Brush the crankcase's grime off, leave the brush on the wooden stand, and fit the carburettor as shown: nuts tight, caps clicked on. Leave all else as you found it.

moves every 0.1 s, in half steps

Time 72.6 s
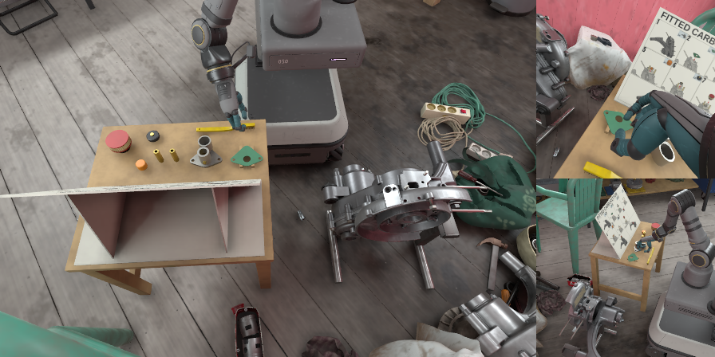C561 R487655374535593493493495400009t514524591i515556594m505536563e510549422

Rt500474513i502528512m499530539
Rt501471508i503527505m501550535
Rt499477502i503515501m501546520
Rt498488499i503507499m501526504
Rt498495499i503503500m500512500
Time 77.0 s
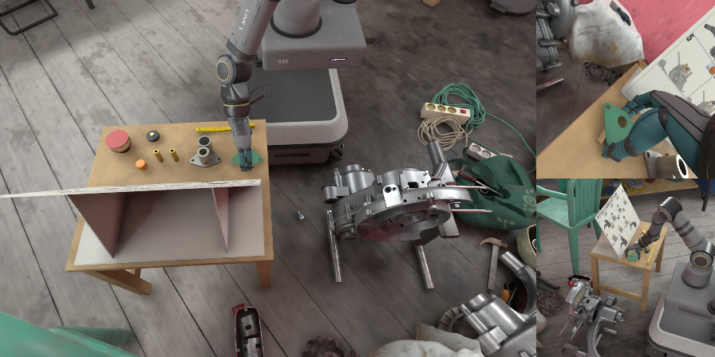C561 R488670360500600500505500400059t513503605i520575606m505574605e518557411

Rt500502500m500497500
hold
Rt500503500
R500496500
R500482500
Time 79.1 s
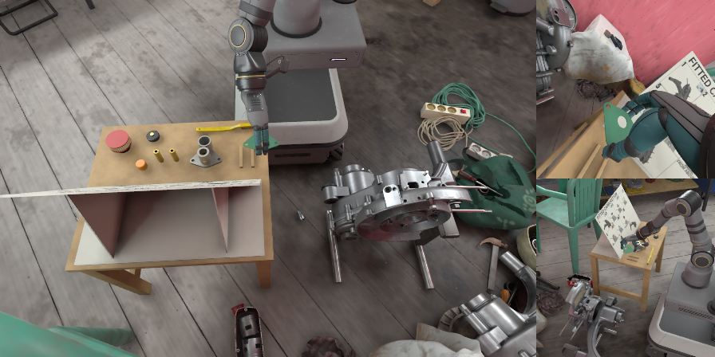C561 R500647355498599486512486402058t513503605i520574605m505573605e522544429

R640494458470478503500
R641498461476476500500
R643500464482476496500
R644498467487476494500
R647498470494474495500
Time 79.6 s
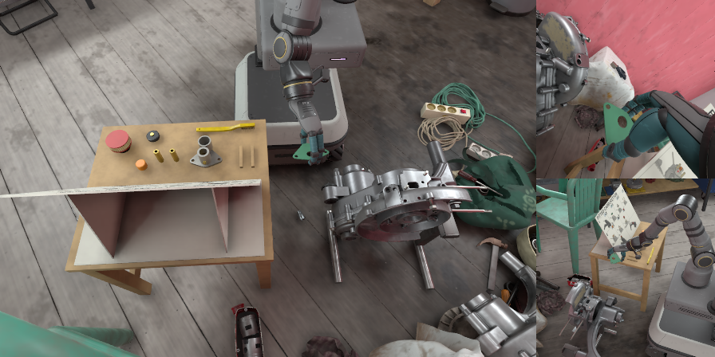C561 R525646348501596471526472408058t513503605i520574605m505573605e530545427

R649498476497474496500
R650498478500474496500
R652498484504474497500
R652498488512474499500
R652498493522472504500
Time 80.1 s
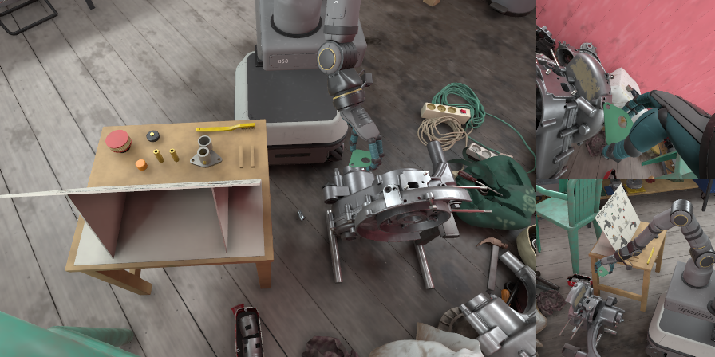C561 R557646343508596472542471414058t513503605i520574605m505573605e537547426

R647500499531474508500
R615502500529478509500t499504500m500497499e476516466
R580506500523486509500
R552510498518492509500
R541502493513494506500i500497500
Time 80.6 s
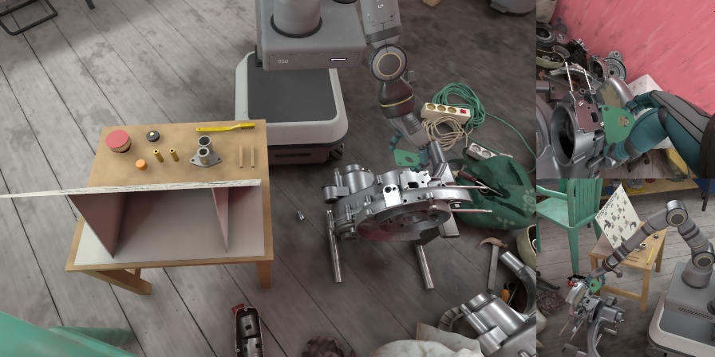C561 R579648344505600491555490417056t512504605i520574605m505571605e533551419

R537494491512494503500m500499500
R539490492510494502500t501503500
R539498497513494504500t501502500
R537528498512494503500i499498500e487550454
R534564494510496502500t501501500e512558452
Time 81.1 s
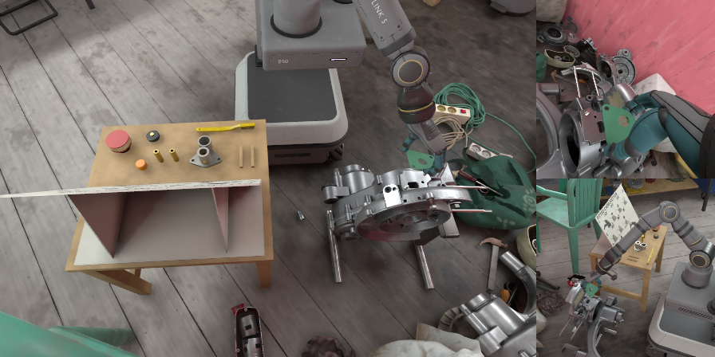C561 R586649343501600500558499419055t512504605i520574605m505570605e521559409

R526584492506496501500i500499500m500500501e530556456
R519586493
R509564495m500501500
R503538499t500501500
hold
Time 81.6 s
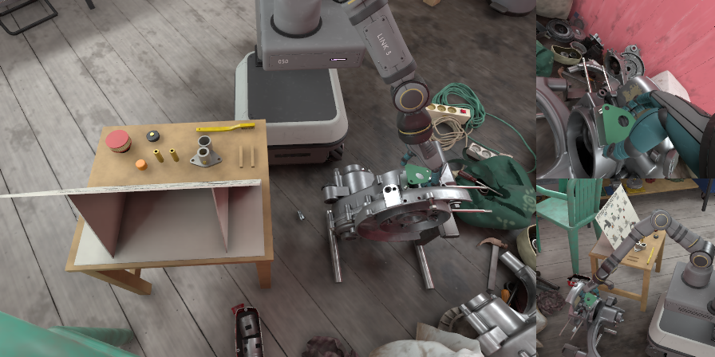C561 R590662342501600503559502420056t513504604i520574605m505571605e527567403

hold
R500500500
hold
hold
R500500500504502497500
R498502499510502494500
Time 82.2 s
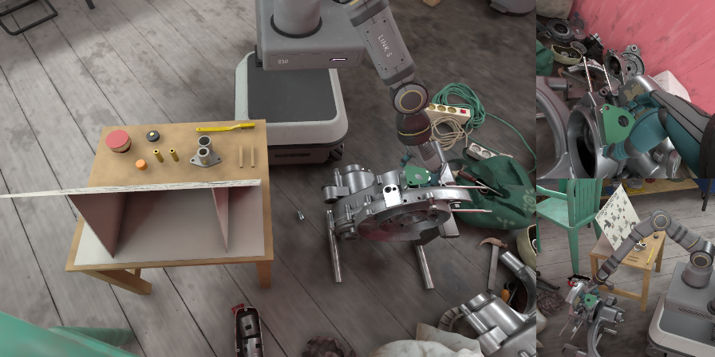C561 R590664342501600503559502420057t513503604i520574605m505571605e527567402

R498504499513502491500
R496504498515500487500
R498504499518500486500
R497502496518500484500
R499502497517502484500
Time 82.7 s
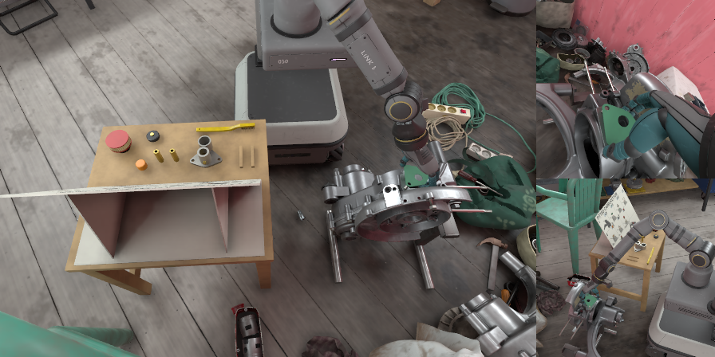C561 R590664342507599511559505419057t513503604i520574605m505571605e518574398

R497500496516502485500
hold
R496500498507500494500
hold
hold
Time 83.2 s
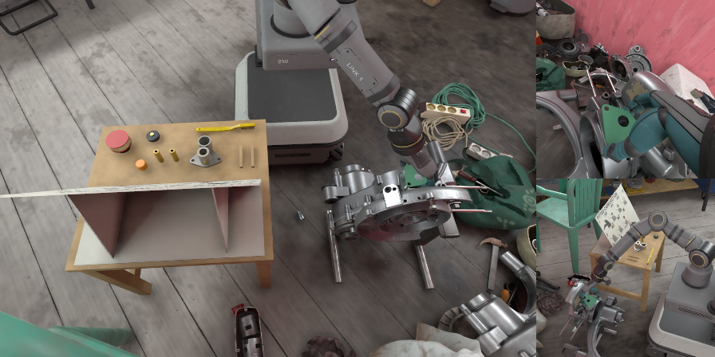C561 R590665342514597519559507420056t513503604i520574605m506570605e513579397

hold
hold
R499502497504502495500
R497502496509502491500
R497502496509502491500
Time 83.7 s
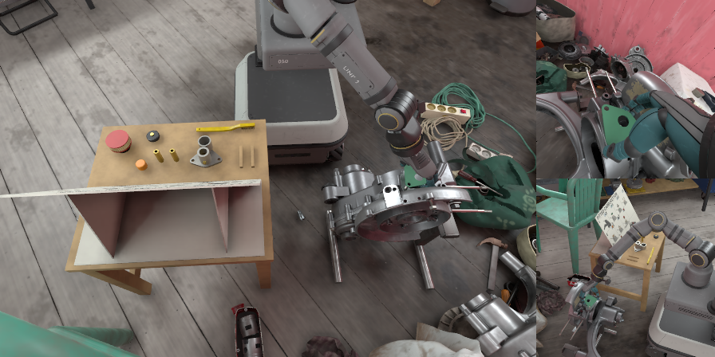C561 R590665342517596522559507420056t513503604i520574605m506570605e512581396

hold
hold
hold
hold
R496502498495502496500
R496502498490502493500
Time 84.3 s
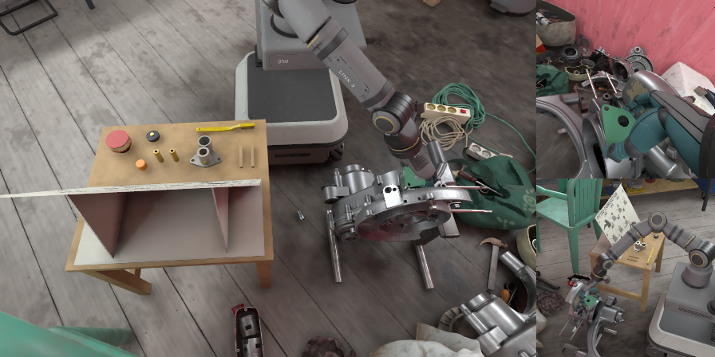C561 R590665342520595523559507420056t513503604i520574605m506570605e510583396

R495502497487502490500
R496502500485500489500
R496500498489500490500
hold
R498498499
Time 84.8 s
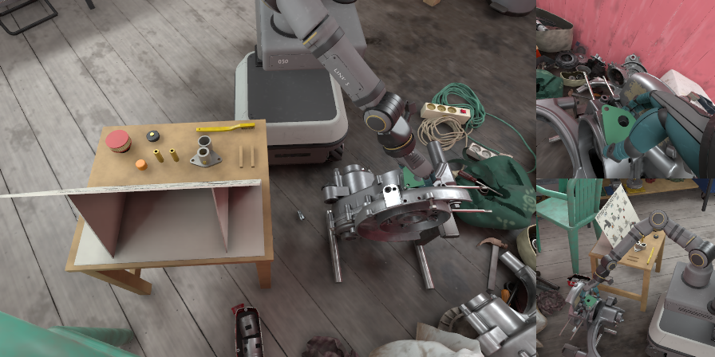C561 R590665342525596515560497420056t513503604i520574605m506570605e509581397

hold
hold
hold
R498500499501500498500
hold
R497500501502500496500
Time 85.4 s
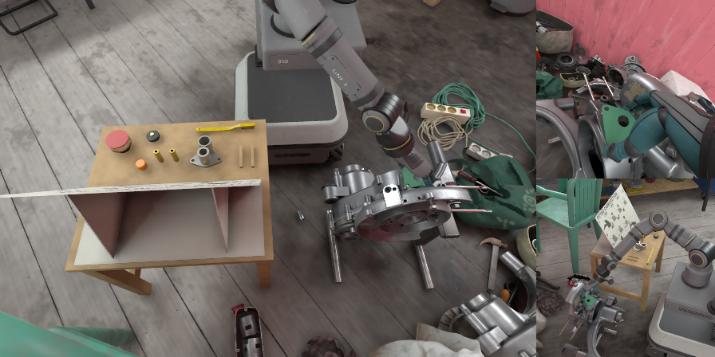C561 R590665342526595515560496420056t513503604i520574605m506570605e508581397

R499502502
R499504502
R500508500
hold
hold
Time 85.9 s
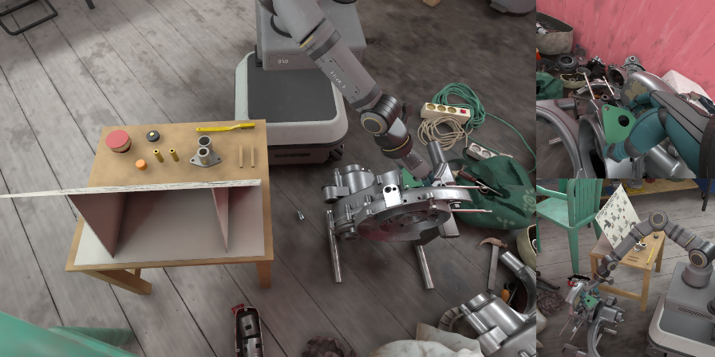C561 R590666342527595515560496420056t513503604i520574605m505571605e508582397

hold
hold
hold
R502500501502498501500
hold
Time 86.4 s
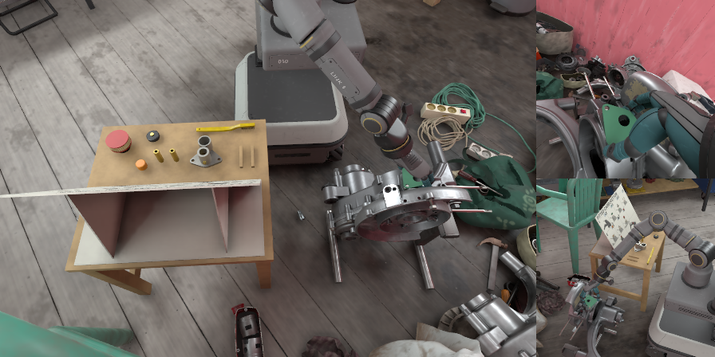C561 R590667342527595516560496420056t513503604i520574605m505571605e508583397

hold
hold
R500500500500500500500
hold
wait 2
R499500502500502500500
